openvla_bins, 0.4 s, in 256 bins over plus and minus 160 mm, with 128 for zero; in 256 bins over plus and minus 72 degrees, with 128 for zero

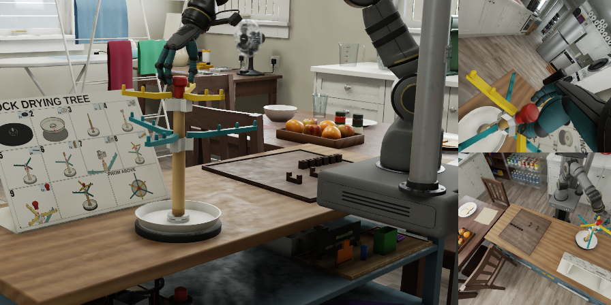R -103 -156 1471, -2 97 23, -74 14 -66, 47, tips 12 10 104, 18 70 106, 3 69 105. Base. Camera 495, 2 -98 -21

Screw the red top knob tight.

128 128 128 128 101 122 148 128 128 128 128 128 128 128 128 128 128 128 128
